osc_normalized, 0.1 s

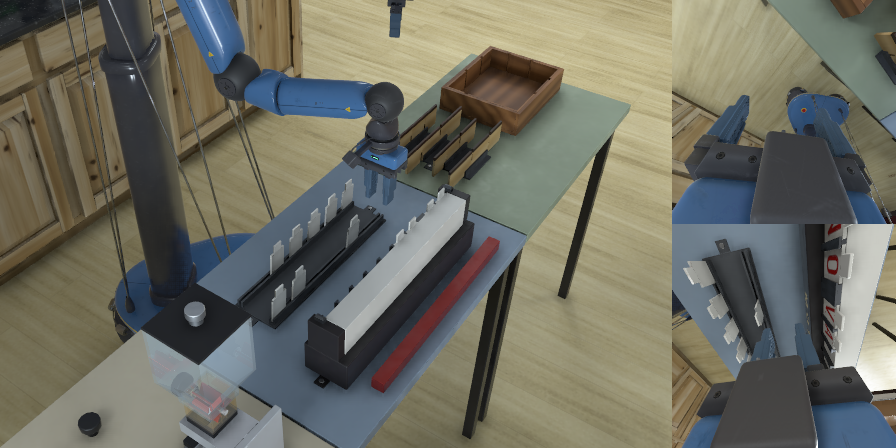R 507 -345 184, 0 -1 -100, 87 -49 0, 32. L 501 396 202, 0 0 -100, 0 -100 0, 94. Base. Camera 552 -1627 1202, -8 75 -65, 99 11 0

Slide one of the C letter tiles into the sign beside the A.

[-0.067, 0.120, -0.023, 0.000, 0.000, 0.000, 0.32, 0.000, 0.000, 0.000, 0.000, 0.000, 0.000, -1.00, 0.000, 0.000, 0.000]
